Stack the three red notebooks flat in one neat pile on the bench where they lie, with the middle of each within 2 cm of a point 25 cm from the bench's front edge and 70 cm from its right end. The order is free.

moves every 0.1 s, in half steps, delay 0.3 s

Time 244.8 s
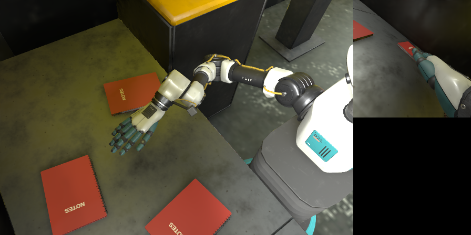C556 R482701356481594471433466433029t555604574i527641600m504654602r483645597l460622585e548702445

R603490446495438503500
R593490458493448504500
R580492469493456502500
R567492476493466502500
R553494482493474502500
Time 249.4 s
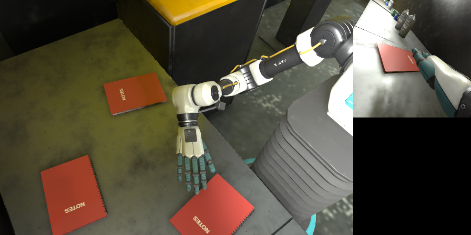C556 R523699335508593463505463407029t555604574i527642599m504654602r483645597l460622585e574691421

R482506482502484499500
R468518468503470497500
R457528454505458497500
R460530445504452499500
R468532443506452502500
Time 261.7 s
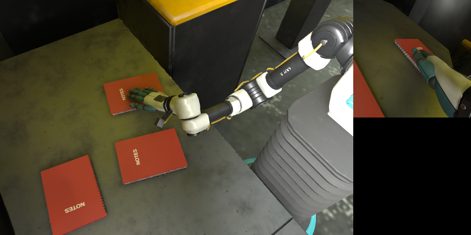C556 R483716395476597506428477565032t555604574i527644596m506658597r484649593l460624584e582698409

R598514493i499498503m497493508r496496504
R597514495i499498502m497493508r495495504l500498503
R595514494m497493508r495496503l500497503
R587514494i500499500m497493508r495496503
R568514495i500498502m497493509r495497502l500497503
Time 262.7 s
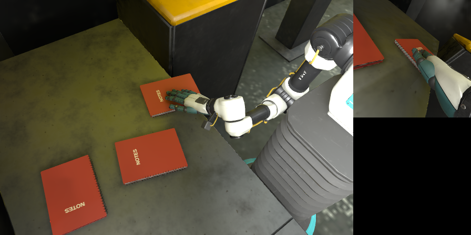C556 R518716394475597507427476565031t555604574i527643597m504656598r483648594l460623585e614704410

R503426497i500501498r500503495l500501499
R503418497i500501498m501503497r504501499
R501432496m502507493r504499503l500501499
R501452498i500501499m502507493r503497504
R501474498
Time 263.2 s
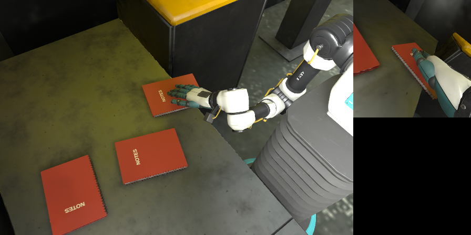C556 R520706394478597504427480566025t555604574i527643598m502645610r478646594l460622586e609704408

hold
hold
hold
hold
hold
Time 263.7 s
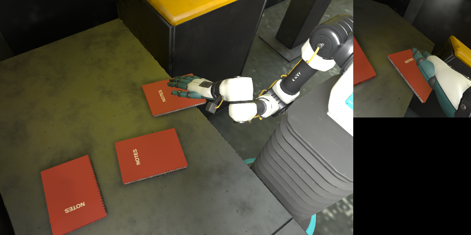C556 R520696394478597504427481566030t555604574i527643597m504653602r482645597l460623585e602704405

R501498498
hold
R501498498
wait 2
Rt504498501i500498502
Rt519481512i498490511m500494506r501498502l500500501
Rt521453530i497482517m500483514r502489510l502497504
Rt499425544i496474520m500468519r503479517l506491510
Rt456412538i496474516m500467515r504476517l508489511
Rt446430520i497481510m500476509r503475514l509488511
Rt460460503m500485503r502483507
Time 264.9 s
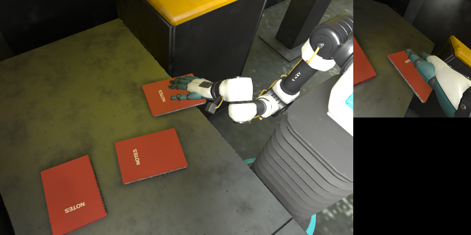C556 R519696394478597504427481566040t573585587i525634607m504646609r483641601l460622586e602704405

Rt483482497i500496502r501490503l503496503
Rt490493498l501497502
R496498491498496499500t493513500i500488501m500487500r500487501l502489507
R486502475492488498500t495511501i500485501r500487500
R474506451483476495500t499513500i500487500m500488500r500488500
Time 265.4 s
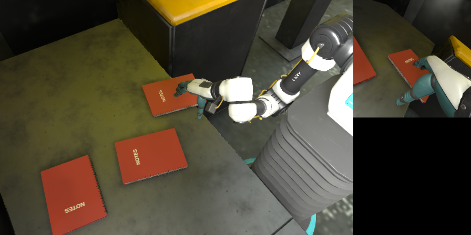C556 R519696394478597504427481566096t522490624i521606624m504607625r487608621l471607600e602704405

R465506426476462491500t500511500i500488500m500488500r500488500l500495503
R461500404467452491500t500512500i500487500m500488500r500488500l500490503
R465494390463446491500t500513500i500487500m500488500r500488500
R475484385460444493500t500511500i500494500m500488500r500488500l500488501
R486472382460442493500t500508500i500495500m500495500r500495500
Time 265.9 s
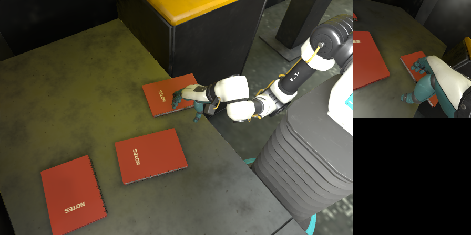C556 R515698384482598490417491555070t515505624i521588625m504591625r488591622l472596607e598703405

R498462383458442494500t500502500m500495500r500495500l500495498
R510452386457444496500t500498500i500499500m500499500l500499499
R520442393455444496500t501508498i500495499m500496499l500497500
R531432401455446496500t500501500i500499500m500499500
R538424411454448495500t500510498i500495499m500497499
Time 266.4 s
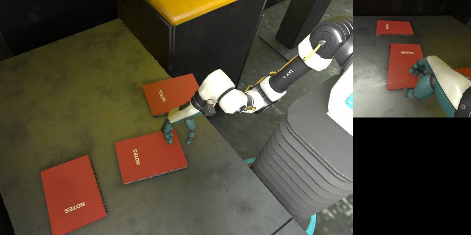C556 R510693354504589454401509508041t515519625i521575625m504576625r488576622l473579609e586700406

R545416421453452497500t499497501i500501501m500500501
R550408433451456496500
R555402445452458494500t500495501
R556396456450462494500i500501500
R555394468450466492500
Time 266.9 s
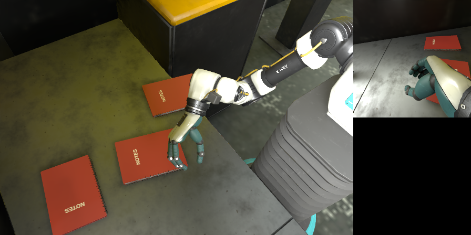C556 R519676329535565433409506459032t515525623i521571625m504572625r488574622l473576609e574694410

R554390478449470490500
R549386489448474487500
R542382499446480486500
R531382509445484482500
R517384520444492478500
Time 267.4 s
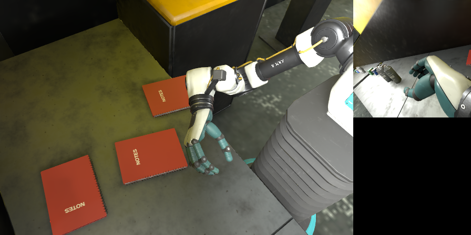C556 R533649318561532427427487433038t515520624i521573626m504573626r488574622l473576609e566688416

R501386527443502475500
R493412525454506479500
R496452513475504487500
hold
hold
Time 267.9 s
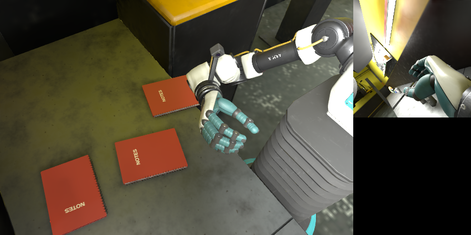C556 R539618322570485430430466437038t515520624i521573626m504573626r488574622l473576609e561682423

hold
hold
hold
R505494495
hold
hold
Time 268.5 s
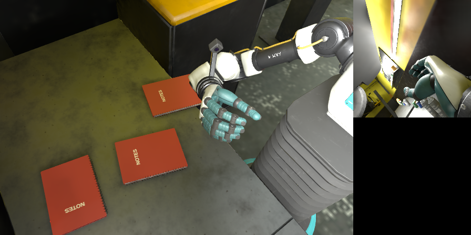C556 R538612324567474431427464442038t515520624i521573626m504573626r488574622l473576609e561681425

R505496497
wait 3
R500494500498502499500
R495490503492506498500
R488484507487510496500
R480480511483514493500
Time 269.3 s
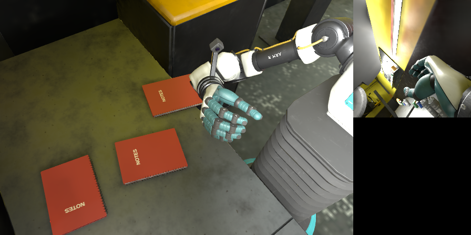C556 R539611324567474431427464442038t515520624i521573626m504573626r488574622l473576609e561682424

R474478518480518490500
R468476524478524490500
R460476530477528487500e506490529
R457480533475530485500e509490527
R454484537476534483500
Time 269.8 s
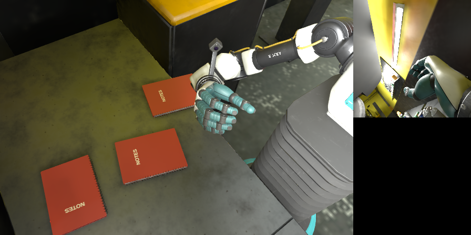C556 R533608327559462429420461455038t515520624i521573626m504573626r488574622l473576609e562681427

R451490540476536483500
R450496544478536481500
R454502545480534482500
R458506544484534483500
R464508540488530484500
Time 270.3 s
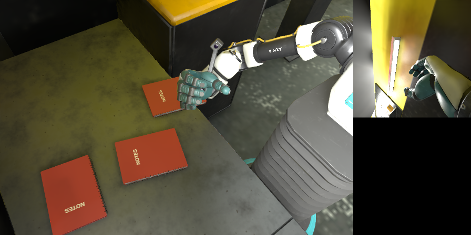C556 R520603337531441426407467487038t515520624i521573626m504573626r488574622l473576609e564678434

R469510535490526485500
R478510527491520487500
R486506519494516492500
R493502510497510495500
hold
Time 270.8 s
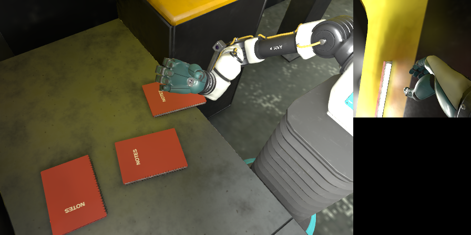C556 R507605348500429430403482518038t515520624i521573626m504573626r488574622l473576609e566677439

hold
hold
R512494493502498507500
R520496495504502514500
R509522519505524512500
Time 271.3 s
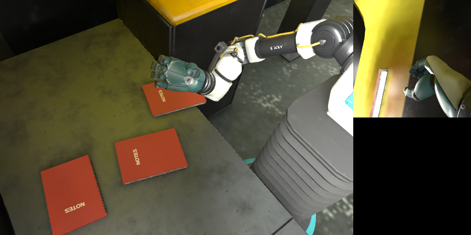C556 R505607352492427432404486526038t515520624i521573626m504573626r488574622l473576609e567676440

R491554552502548507500
R480576576502564501500
R482586586501570496500
R488590592502572492500
R499588591505570491500
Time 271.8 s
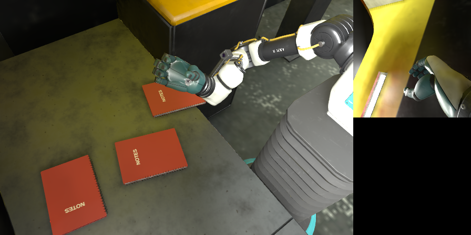C556 R504614358482429432413479545038t515520624i521573626m504573626r488574622l473576609e572681440

R510586590507566490500
R520586591509566490500
R530584590512564489500
R540582586512564489500
R549578585516562488500
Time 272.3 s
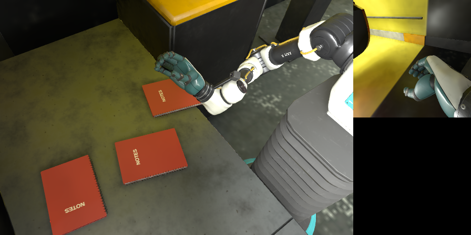C556 R501637383441435452454479586038t515520624i521573626m504573626r488574622l473576609e589689441

R558576581518562488500
R567574579522560488500
R574570575525558486500
R581566573531558486500
R587564567535556485500
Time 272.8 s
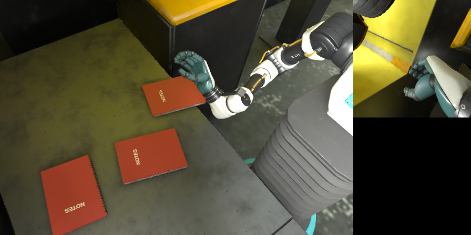C556 R512659407417447484502468595038t515520624i521573626m504573626r488574622l473576609e607691444

R588560556543552481500
R586560548550546479500
R570556532555534474500
R551558517558522471500
R526560495560508465500
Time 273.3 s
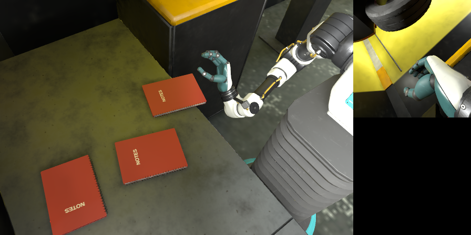C556 R534676425409460511536437569038t515520624i521573626m504573626r488574622l473576609e626688447

R506568481559496461500
R490574468555486460500
R481576465547480459500
R482564470535482466500
R488546478522486475500
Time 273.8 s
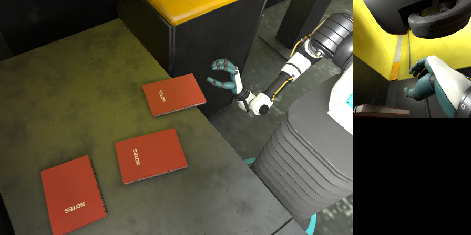C556 R542694426402483505518404522038t515520624i521573626m504573626r488574622l473576609e639680451

R494522486510492486500
hold
hold
hold
R499498498
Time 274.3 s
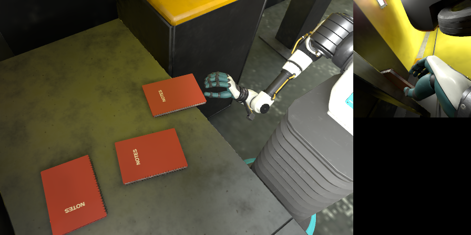C556 R539708420400505492495400500038t515520624i521573626m504573626r488574622l473576609e640678453

hold
R493498496t500505500i500494500m500494500r500495500l500496500
R481498494
R466498494502502501500t500505500i500494500m500494500r500495500l500496500
R455498496t500505500i500495500m500496500r500495500l500496500
R456498494t500504500i500497500l500495500
R466498494t500508498i500495499m500496499
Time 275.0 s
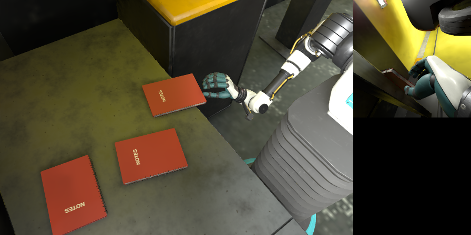C556 R536708420400505492495400500029t515524624i521568626m504568626r488569622l473572609e639678453

R478496496t500501500i500499500m500499500
Ri500501500
Rt500498501m500501500
Ri500501500
Rt500505500i500495500m500494500r500495500l500494500
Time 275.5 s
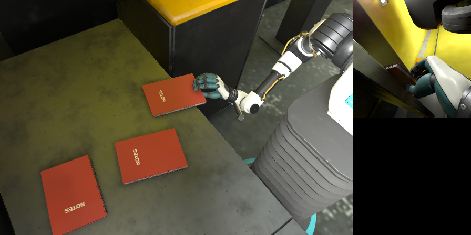C556 R528708420400505493495400500018t515530624i521563625m504564626r488565622l473567610e632681454

Rm500495500
Rt500505500i500494500m500494500r500495500l500494500
Rt500505500i500494500m500494500r500495500l500494500
Rt500501500i500499500m500499500r500493500l500494500
Rt501516494i500492496m500496497r500495499
Rt503531486i499485493m500492495r501495498
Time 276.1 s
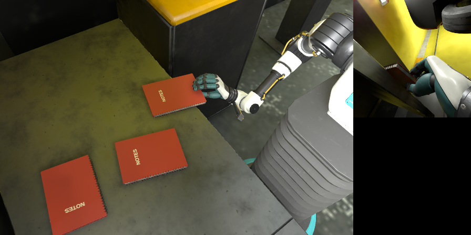C556 R528708419400505493495400500012t515533625i521560626m504560626r488560622l472561610e632681454

Rt505540478i499479490m501488494r501493497
Rt505538479
Rt506538479i501479491m501488494l500499499
hold
hold
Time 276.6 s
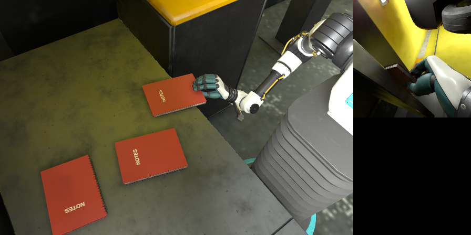C556 R528708419400505493495400499007t515536624i519558625m504558625r487558622l472555610e632681454

Ri503479490
hold
hold
Rt503538479i497480491
R499496496
R497486495
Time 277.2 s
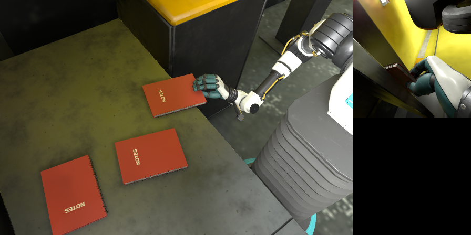C556 R528708420400505493495400499007t517536624i523557625m505558625r487558622l472554609e632681454

R495470496
R488448497
R485430496
R481418486r501492496
R479416477
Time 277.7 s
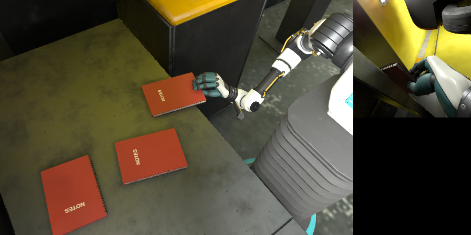C556 R527704419400505493495400499007t517536624i523557625m505558625r487558622l472554609e631679456

R478426462503498503500t502536481i496477489r501491496
R476438447
R473452434504498501500
R472462423504500499500
R466468415503500497500t501534481i496475488m499487493l501499500
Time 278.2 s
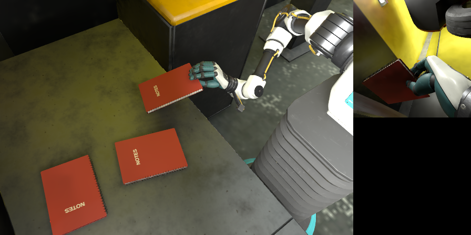C556 R522685414401505492495400498006t518538623i523560626m505559626r487558622l472554609e616664470

R459470409502500492500
R456472406499498489500
R457474402498496487500
R460474399496494486500
R465472398496492486500
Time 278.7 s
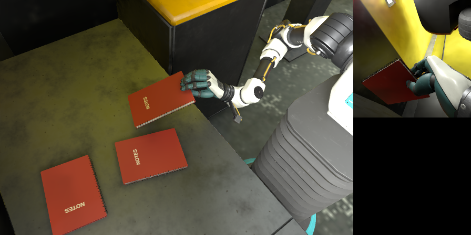C556 R513677394401510492490401495006t518538623i523559626m503558626r487557622l473554609e613675462

R469474404495492488500
R473474413496494491500t500534482i496475488
R479478429500496494500
R483482443501496496500
R489486459501498496500
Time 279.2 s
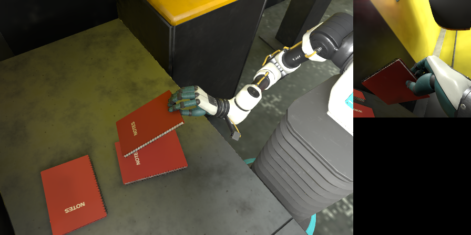C556 R504671369403522488478402498006t518538623i523559626m503558625r487557622l473554609e608693440

R493488473501498498500
R498492485t499534483m502487494l501499500
R500494494
hold
hold
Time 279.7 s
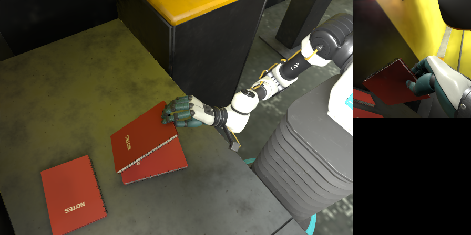C556 R500668358405527487474404496006t517538623i522560626m503558625r487557622l473553609e604700426

hold
Rt498534482i498474487r501492496
hold
R500498500
hold
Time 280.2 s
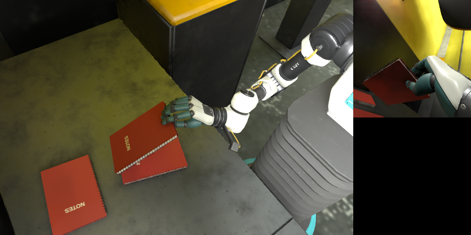C556 R500668357405527486474404496006t517537623i522560626m504558626r487557622l473553609e604700426

hold
Rt498533483
hold
hold
R502504499
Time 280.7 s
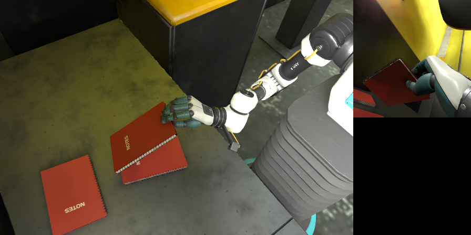C556 R500669358405527486474404496006t517538623i519560626m503558626r487556622l472552609e604700426

R505514497499502504500
R507526498t497533483
R509530498499502502500
R511532499500502500500
R511532499501500498500
R513532498500500494500
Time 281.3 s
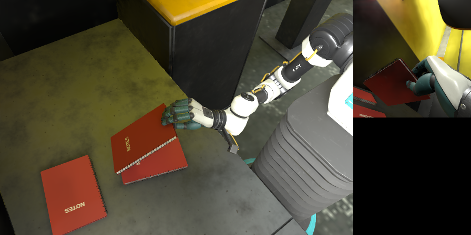C556 R500672358404526487475403497006t516538623i519560626m503558626r487556622l472552609e608701423

R518532495501500488500
R519532493502500486500t496533483
R518532495502500486500
R516534494502500486500t498536482i501477489
R514534494502500484500t499529488i501483493m501492496r501495498l501500500
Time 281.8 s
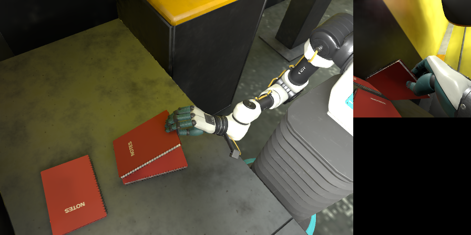C556 R503682357406531488469405496006t516537624i519559625m503557626r487556621l472552609e616702420

R510530495501500484500t499511496i501495498m500498499r500498499
R505524495500500485500t501501499i499503500m500502500r500502500l500501500
R499518496501500488500t501500499i498506501m500504501r500504500l499503500
R497514495501500488500t501499499i499507501m500506501r500506501l499504500
R497510497500500485500t501488499i500517501m500516500r500517500l500521501
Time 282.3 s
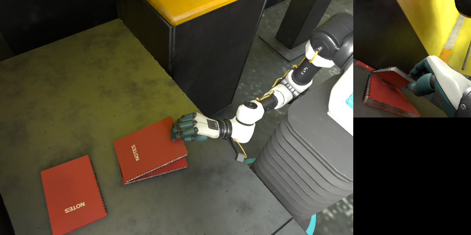C556 R507691357410543489457410495008t514532625i520555624m504556624r487556621l473552609e619702420

R497506495500500485500t501483499i501516500m500515500r500514500l500521501
R497504495501500488500t501485499i502511500m500512500r500511500
R501504496501502488500t501491499i502504500r500506500l501509499
R502504499502502486500t501497499
R502502499502500486500t501498500
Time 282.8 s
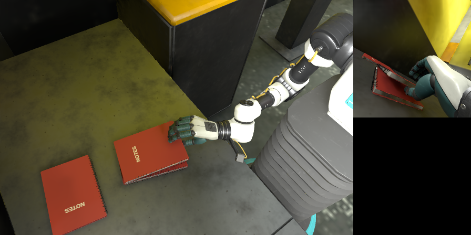C556 R507696356416553490447415494038t515519624i519572625m504571625r487571621l471570610e616701422

R502502499502500486500t500498501
R505500497502500486500t500498501
R509498498501500488500t499498501
R513496499501500490500
R515496500t499498501
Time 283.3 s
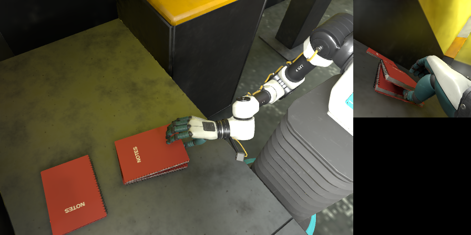C556 R507697356422563492438422494046t516515623i521576625m503576625r487577621l472579609e611701424

R517498499502500494500t499498501
R519500499
R519498499t499502501
R521496500t500503500
R525492501499500502500
